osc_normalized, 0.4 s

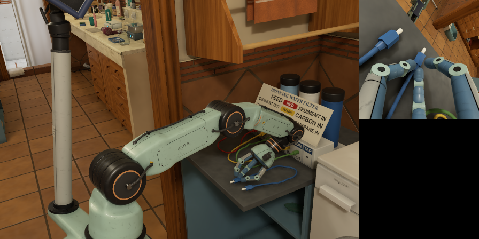R 463 -14 737, -73 35 -59, 15 92 36, 12, tips 0 -15 145, 17 10 147, -7 3 148. Base. Camera -432 -716 1487, 60 69 -41, 73 -68 -7

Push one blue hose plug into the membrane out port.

[-0.002, -0.003, 0.025, 0.000, 0.000, 0.000, 1.00, 0.000, 0.000, 0.000, 0.000, 0.000, 0.000, 0.000, 0.000, 0.000, 0.000, 0.000, 0.000]
